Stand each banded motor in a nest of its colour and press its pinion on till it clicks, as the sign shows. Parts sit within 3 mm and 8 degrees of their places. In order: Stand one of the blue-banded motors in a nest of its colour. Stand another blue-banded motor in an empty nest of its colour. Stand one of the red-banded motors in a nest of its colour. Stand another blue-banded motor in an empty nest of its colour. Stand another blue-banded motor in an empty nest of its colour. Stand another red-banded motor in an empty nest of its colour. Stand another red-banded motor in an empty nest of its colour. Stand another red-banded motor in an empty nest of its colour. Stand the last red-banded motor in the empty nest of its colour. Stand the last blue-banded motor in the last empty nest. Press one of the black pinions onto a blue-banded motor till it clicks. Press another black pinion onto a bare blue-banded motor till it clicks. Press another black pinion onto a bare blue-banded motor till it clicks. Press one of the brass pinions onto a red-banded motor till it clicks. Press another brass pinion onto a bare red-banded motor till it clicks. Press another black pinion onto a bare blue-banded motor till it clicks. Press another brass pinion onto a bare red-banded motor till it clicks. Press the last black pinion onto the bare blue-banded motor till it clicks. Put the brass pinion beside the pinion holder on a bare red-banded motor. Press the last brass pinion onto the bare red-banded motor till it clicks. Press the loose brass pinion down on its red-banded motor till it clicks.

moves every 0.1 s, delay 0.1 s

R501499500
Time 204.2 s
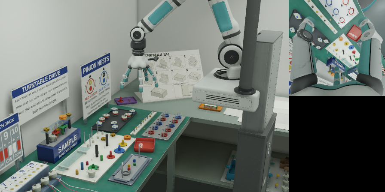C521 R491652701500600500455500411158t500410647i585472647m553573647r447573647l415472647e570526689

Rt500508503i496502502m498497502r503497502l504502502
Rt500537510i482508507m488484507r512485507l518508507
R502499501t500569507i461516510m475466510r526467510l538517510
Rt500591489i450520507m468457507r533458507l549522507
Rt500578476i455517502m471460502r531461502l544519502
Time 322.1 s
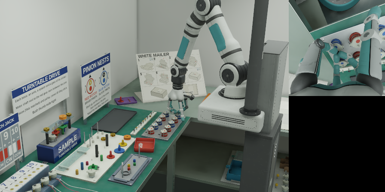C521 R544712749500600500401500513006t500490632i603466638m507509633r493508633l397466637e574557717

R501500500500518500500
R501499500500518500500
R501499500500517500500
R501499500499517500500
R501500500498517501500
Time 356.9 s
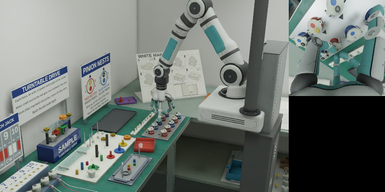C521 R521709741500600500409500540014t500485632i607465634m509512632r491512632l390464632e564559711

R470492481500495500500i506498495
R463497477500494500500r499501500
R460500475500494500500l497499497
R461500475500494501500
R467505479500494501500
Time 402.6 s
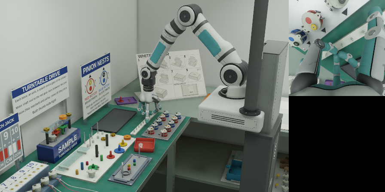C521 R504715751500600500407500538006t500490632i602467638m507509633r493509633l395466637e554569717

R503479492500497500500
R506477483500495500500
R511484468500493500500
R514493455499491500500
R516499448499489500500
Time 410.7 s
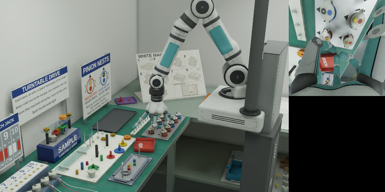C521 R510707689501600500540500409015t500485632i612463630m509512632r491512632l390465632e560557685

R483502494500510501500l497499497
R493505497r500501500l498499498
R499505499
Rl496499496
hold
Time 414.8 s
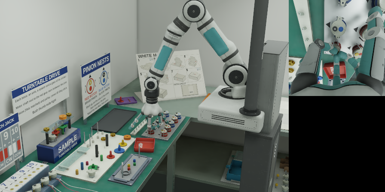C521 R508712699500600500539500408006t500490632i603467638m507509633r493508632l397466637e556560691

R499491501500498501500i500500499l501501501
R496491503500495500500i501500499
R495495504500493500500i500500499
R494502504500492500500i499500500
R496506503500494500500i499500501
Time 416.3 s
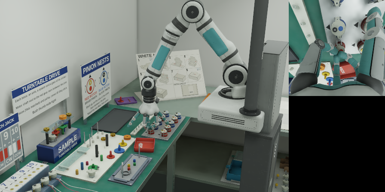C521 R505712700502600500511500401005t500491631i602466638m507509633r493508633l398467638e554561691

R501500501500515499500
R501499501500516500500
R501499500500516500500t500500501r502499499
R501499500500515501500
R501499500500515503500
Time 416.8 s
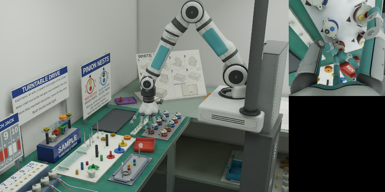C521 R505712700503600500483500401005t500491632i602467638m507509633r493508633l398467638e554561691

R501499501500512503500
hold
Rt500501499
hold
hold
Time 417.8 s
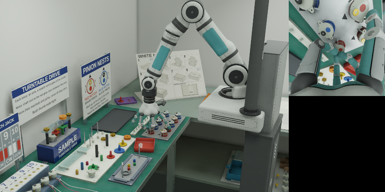C521 R505713700500600500473500404005t500491630i598468640m507509632r493508632l402468641e553561692

Rt500502501i500499500l499500499
Rt500502500i501499499l497499498
Ri502499499m498497499l497499498
R502506501i503499498l497499498
R502508501i504499497l496499497
R502510501i504499497l495498497
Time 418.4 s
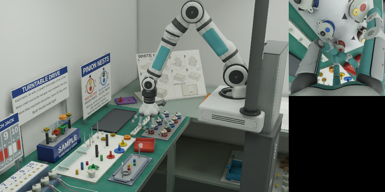C521 R505713700500600500473500404005t500491630i602467638m507509631r493508631l399467639e553562692

Ri504499497l495498497
hold
Rl498499498
Ri502500499l497499497
hold
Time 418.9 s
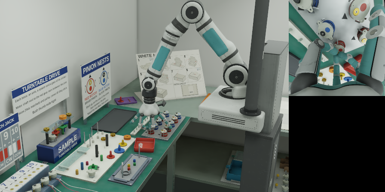C521 R505713700499600500473500404005t500490630i606466635m507509630r493508631l395466636e553562692

R502511501
R502513501
R502513501
hold
hold
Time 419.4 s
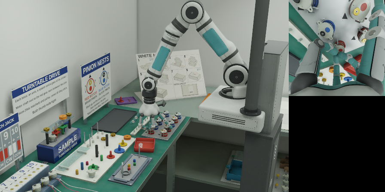C521 R505714700499600500473499404005t500490629i607466635m507509630r493508630l395466636e553562692

R502507501
R502501501i500499500
R502498501l496499497
R502497501500502500500l497499497
R502497501500507500500t500503499r503498498l498500498
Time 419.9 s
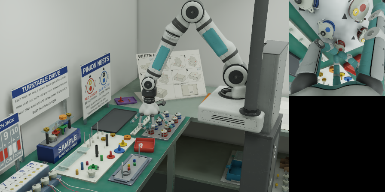C521 R505713700500600500471500404005t500491631i607465634m507509632r493508632l394465635e554561692

R502498501500513500500i499501501l500501500
R501499500500516500500i497501503m497496497l501501501
R501500500500515500500i496502503m497497497r502498498l501500501
R501500500501509500500
Rt500501500m498498498r502499499l499499499
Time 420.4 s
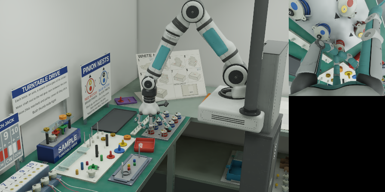C521 R505712700500600500450500413004t500492631i601467639m507509633r493508633l398467638e554561691

R501499500500501500500i504499497l498499498
Rl497499498
Ri506498495
R501500501500499500500l496499497
R501500501500493500500
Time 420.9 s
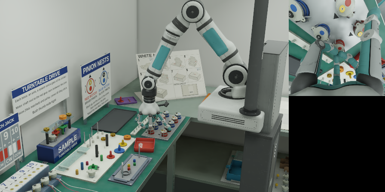C521 R505712700500600500450500413005t500492631i602467639m507509633r493508633l397466637e554561691

R502500500500486500500l497499498
R502500500500483501500i505498496
R501500500500483500500
R501500501499483499500
R501500501499482498500
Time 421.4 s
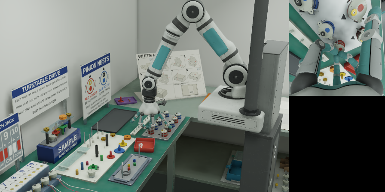C521 R505712700501600500477500403005t500492631i604466637m507509633r493508633l394466635e554561692

R501499500500483498500
R501500500500483499500
R501500500500483500500
R501499501500483500500
R501500501500483502500
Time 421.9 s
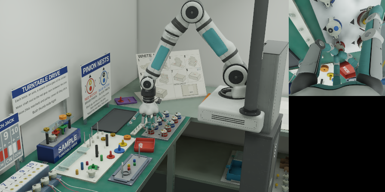C521 R505712700503600500509500400005t500492631i604466637m507509633r493509633l394466635e554561691

R501500500499483503500
R501499500499483502500
R501500501500483501500
R501500501500483501500
R502500500500483500500
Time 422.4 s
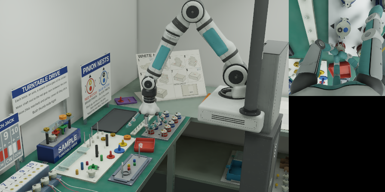C521 R505712700500600500540500408005t500492631i604466637m507509633r493509633l394466635e554561692

R502500500500483500500
R501500500500483500500
R501500500501483499500
R501500500502483498500
R501500500501483499500
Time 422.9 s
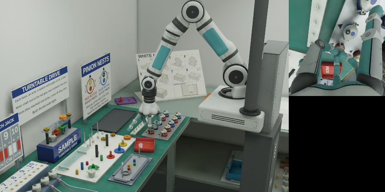C521 R505712700501600502566500425005t500492631i604466637m507509633r493509633l394466635e554561691

R501500500500483500500
R501500501499483501500
R501500501498484501500
R501500501498490501500
hold
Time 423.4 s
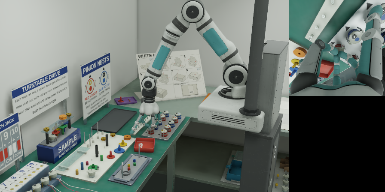C521 R505712700501600500584500446005t500492631i604466637m507509633r493509633l394466635e554561692

hold
hold
R501502500t500503498m498497498r503497497
R501504500t500505496i500500499m496495496r504496496l502501502
R501506500t500505496i498500501m496494496r504495496l504501503
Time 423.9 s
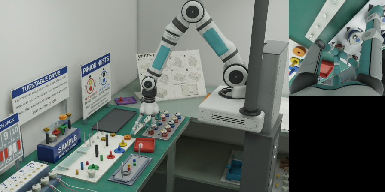C521 R505713700500600500585500447004t500492630i604466637m507509633r493509633l394466635e554561692

R501508500t500502498m498497498r502497497
Rt500500501i503499498m497496498r502497498l501500500
R501507501500500500500l497499498
Ri506498495
Ri504499496l495498496
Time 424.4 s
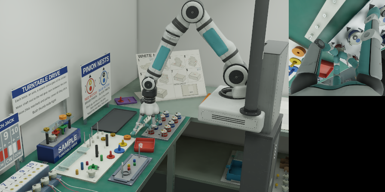C521 R505713700500600500585500447005t500492629i603466638m507509632r493508631l398467639e553561692

hold
R501508501i505499496l496499496
R501510501i506498495l495499496
R501511501i507498494
Rl495498496
hold
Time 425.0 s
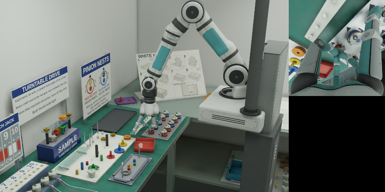C521 R505713700500600500585500447005t500492628i604466637m507509631r493508631l395466636e553561692

hold
R501513501
R501514501
R501514501
hold
R501514501
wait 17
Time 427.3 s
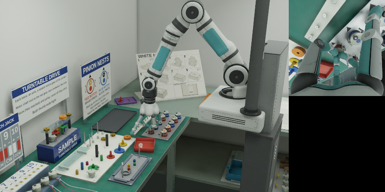C521 R505713700500600500585500447005t500491628i604466637m507509630r493509630l392465633e553562692

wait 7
R501508501t500501502i504499497m498497500r502498500l499500499
R501503501t500501501i502499498m499498500r501499500
R501500501t500500499i499500500m500500499r500500499l501500500
R501497501t500499499i499500501m500500499r500500499l499500499
Ri497501503m501501499r499501499
R501497500t500498500
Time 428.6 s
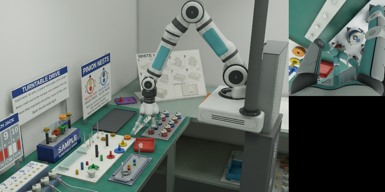C521 R505713700500600500585500447006t500491627i605466636m507509630r492509630l395466636e554561692

R501497500t500498502i502499499m501502501r499502501l496498496
R501496500t500496504i506498495r499502502
R502495499t500496504i508497493m501502502r499503502l496499497
R503494497t500496503i507498494l497499497
Ri505498495l496499497
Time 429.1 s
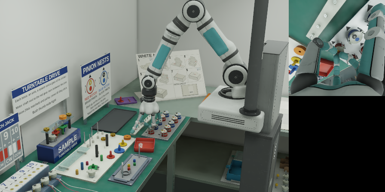C521 R505711700500600500585500447012t500486631i608465633m508512632r491511632l394465635e556560691

Rr500501501l496499497
hold
Rl496499496
Rl496499496
hold
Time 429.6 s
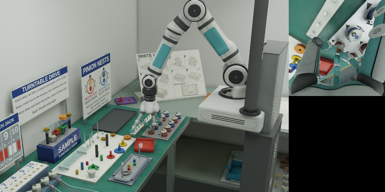C521 R505710699500600500585500447015t500485632i612463629m509512632r491513633l390464632e556559691

hold
R501498496500506500500
R501498491500512500500
R501497486500516500500
R501497484500517500500
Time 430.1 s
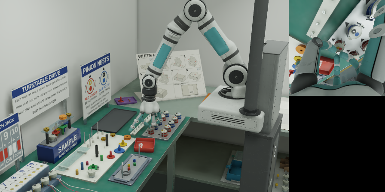C521 R505710697500600500578500437015t500485632i612463629m509512632r491513633l387464629e556559689

R501498486500516501500
R501499491500514501500
R501499496500508500500
hold
hold
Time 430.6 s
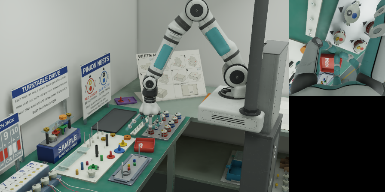C521 R505709691500600500562500421015t500485632i612463629m509512632r491513633l387464629e557558687

hold
hold
R501499502500512500500
R501499503500525500500
R502499506500533500500
R502499508500536500500
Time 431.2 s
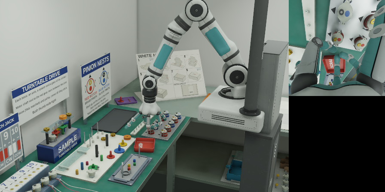C521 R505709693500600500536500407015t500485632i612463629m509512632r491513633l387464629e557559687

R501499511500537500500
R501499513500537500500
R501500513500537501500
R501500512500535501500
R502502510500527500500
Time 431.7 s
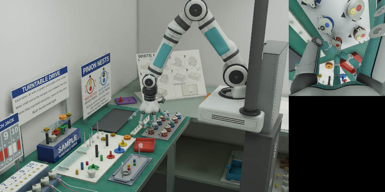C521 R505709699500600500469500405015t500485632i612463629m509512632r491513633l387464629e557559690

R501504506500517500500
R501505503500508500500
R501504501
R501503500
R501503500
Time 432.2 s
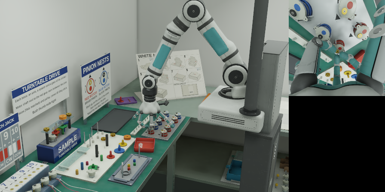C521 R505712700500600500454500411015t500485632i612463629m509512632r491513633l387464629e555560692

hold
R501501501
hold
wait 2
Rt500503501m498498501r502497500
Rt500504501m497496501r503496500
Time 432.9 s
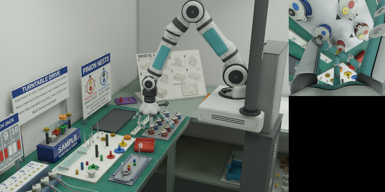C521 R505712700500600500454500411015t500485632i612463629m509512632r491513633l387464629e554561692

Rt500505500m497496500r503496500
Rt500505500m497495500r503496500
Rt500505500m497495500r503495500
Rt500501499m499499498r501499498
Rt500501498i497501503m498499497r501499497l504501503
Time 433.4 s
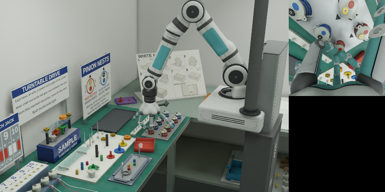C521 R505712700500600500454500411003t500491633i612463629m506507634r494508634l387464629e554561692

R502500500i496502504l505501504
Rt500503499i495502505m497498498r503497498l505501504
Ri494502505r503497499l503501503
Rt500502500m497498499l503501503
Ri498501502l504502503
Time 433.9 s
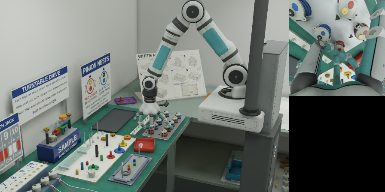C521 R506713700500600500454500411002t500493632i606465635m507506633r494508633l393465634e554561692

Ri497501502l505502504
Ri498501501m496498498
R501498501i499500500
R501497500i499500501m496498497
R501496500
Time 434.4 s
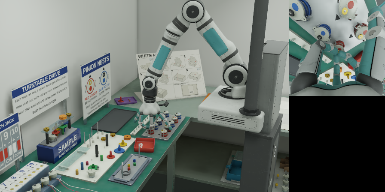C521 R505712700500600500454500411002t500492633i603466637m506506633r494507633l398467638e555560692

R503497499
R504498497t500501499i499500500l501500500
R504499496i501500499
R504500496
R504501497i499500500
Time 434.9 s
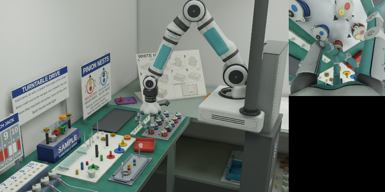C521 R507712699500600500454500411001t500492633i603467638m505506633r494507633l399467638e556560691

R503502498
Rm498498499
R501501500
hold
Rm498498498
